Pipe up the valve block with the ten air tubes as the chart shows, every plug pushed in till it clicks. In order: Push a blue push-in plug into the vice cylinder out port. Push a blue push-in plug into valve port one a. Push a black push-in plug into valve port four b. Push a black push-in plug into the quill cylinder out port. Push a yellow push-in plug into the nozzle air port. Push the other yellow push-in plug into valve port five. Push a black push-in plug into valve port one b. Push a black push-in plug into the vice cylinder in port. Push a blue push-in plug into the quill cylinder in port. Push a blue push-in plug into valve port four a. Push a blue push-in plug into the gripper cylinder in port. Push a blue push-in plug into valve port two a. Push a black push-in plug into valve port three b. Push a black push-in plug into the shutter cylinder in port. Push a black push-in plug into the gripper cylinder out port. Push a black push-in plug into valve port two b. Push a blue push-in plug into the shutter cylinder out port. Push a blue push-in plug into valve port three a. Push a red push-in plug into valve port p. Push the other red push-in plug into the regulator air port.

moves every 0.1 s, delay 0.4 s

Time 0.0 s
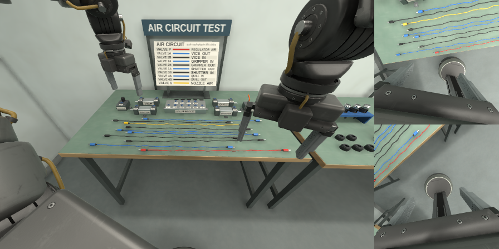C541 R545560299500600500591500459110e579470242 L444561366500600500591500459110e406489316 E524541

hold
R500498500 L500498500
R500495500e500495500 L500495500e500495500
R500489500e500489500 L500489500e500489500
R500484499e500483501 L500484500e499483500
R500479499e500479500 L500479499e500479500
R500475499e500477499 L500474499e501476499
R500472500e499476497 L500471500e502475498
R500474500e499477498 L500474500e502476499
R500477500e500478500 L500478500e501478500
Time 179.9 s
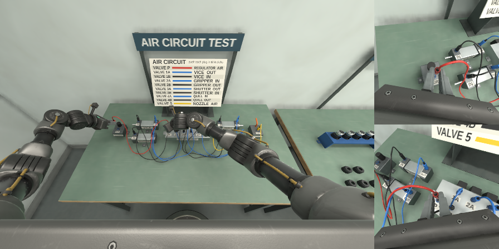C552 R471669379460577550578499563012e553612307 L386668384531577556588499452012e375606285 E500552

hold
hold
R499503497 L499503497
R498506495 L498507495
R498510496 L498511496
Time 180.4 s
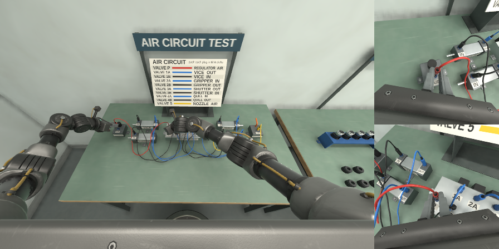C552 R471673379460576550578499563012e552613306 L386672384531577556588500452012e377607286 E500552

R499511499 L499513498
R500508500 L501509500
L500504500
hold
L500503500
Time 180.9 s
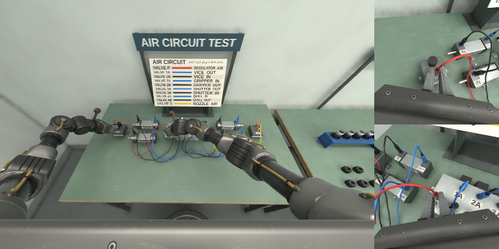C551 R471676378460576550578499563012e551614305 L385675383531577556588500452012e377607286 E500552

hold
R500506500 L500505500
R500511500 L500510500
R499514499 L500515500
R499516499 L500516500
R499517500 L500517500
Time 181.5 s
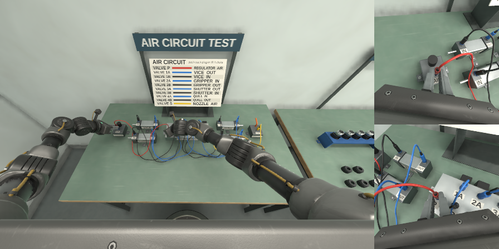C551 R471677379460576551578499563012e550614305 L385676383531576557588500452012e377608286 E500552

R499515500
hold
hold
R499507500 L500507500
R500502500497499498510 L500502500497500501510
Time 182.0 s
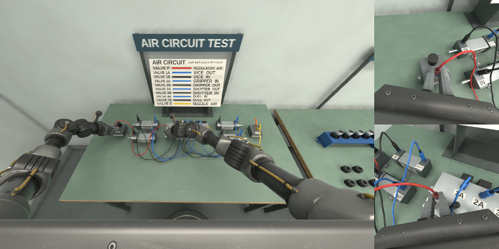C551 R470680380459575552578499563012e548615306 L385679384531575558588501452012e378608289 E500552

R500501499 L500501500
hold
hold
R501497499 L500496499
R505487494e515500502 L497487493
R510475487500500501528 L492474485500500500528
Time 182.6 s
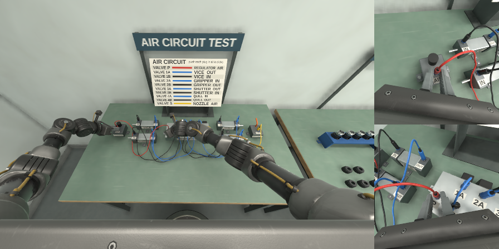C552 R471680378460577550577499563022e550615304 L386679383531577556588500452022e379608286 E500552

R518457479 L487457475
R524445472 L484445469
R534447473500501500500 L485447470
R544457477e537506492 L489457474500502499500
R557473482e543505490 L492474479
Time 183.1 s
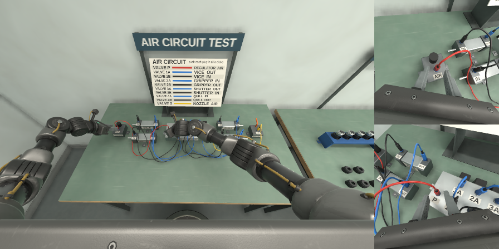C552 R474670373459576550577500563050e559616303 L383669377530577556588500453050e372607278 E500552

R568484485500501499500e550504486 L493485483500502500500
R572491485500502500500e554502483 L495490483500502500500
R574490483500502500500 L495489483500503500500
R574489482499502500500 L494490481
R573490482e564482480 L494491482500502499500
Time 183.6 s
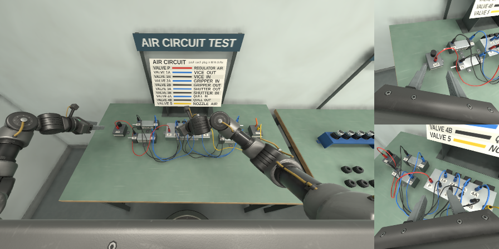C552 R498651362460576551578499562050e581620299 L377651365531577556587500451050e360601266 E500552

R573490484499501500500e569474477 L493491483500502499500
R573490483500502500500e567473469 L494491483500502500500
R573490483 L495491482500502500500
R573490482500501500500 L495490482500502500500
R573490482499501500500 L494490482500502500500
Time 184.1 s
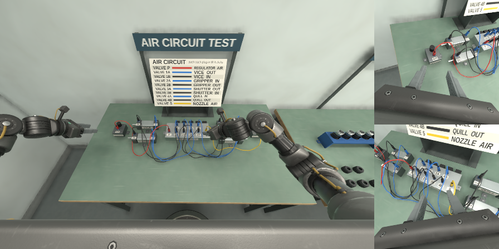C551 R535646354462576552580500560050e612614288 L373645356534577555585500448050e355598258 E500552

R572490483499502500500 L493491482500502500500
R571489484 L493491483500503500500
R569490484500501500500 L494491484
R559491487500501500500 L495492486500502500500
R543494490 L496495489
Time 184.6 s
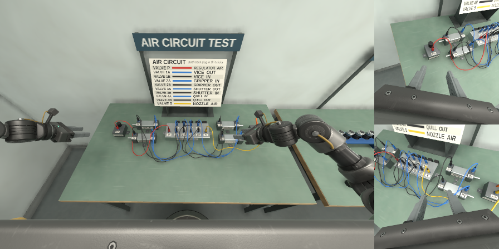C551 R572641345463577553582500557050e641599266 L370641347535577554584500445050e351593250 E500552

R523497495500501500500 L498498495
L499500499
hold
hold
hold
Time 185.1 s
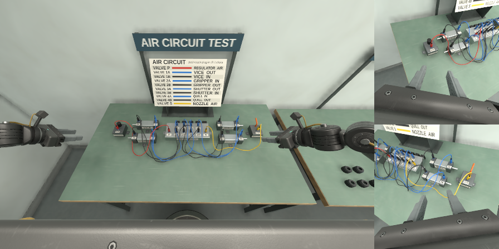C551 R597637339464577553583500556050e653582251 L368637341536577553582500443050e348590245 E500552

hold
hold
hold
hold
hold
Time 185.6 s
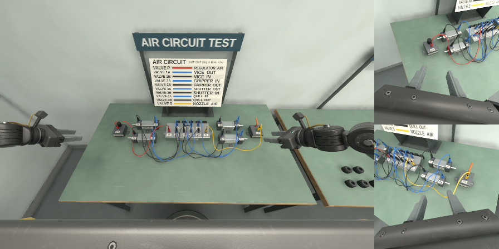C552 R597637339464577553583500556050e654581249 L368637341537577553582500443050e348589244 E500552

hold
hold
hold
hold
hold
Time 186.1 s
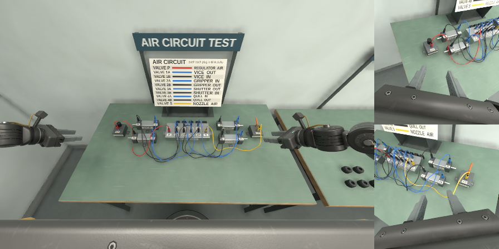C552 R597637339464577553583500556050e654581249 L368637341537577553582500443050e348589244 E500552

hold
hold
hold
hold
hold
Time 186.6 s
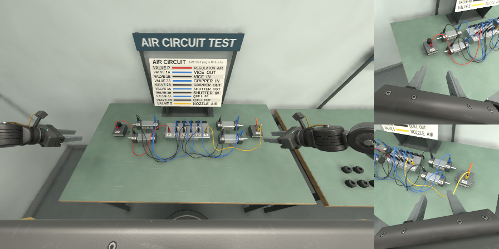C552 R597637339464577553583500556050e654581249 L368637341537577553582500443050e348589244 E500552

done
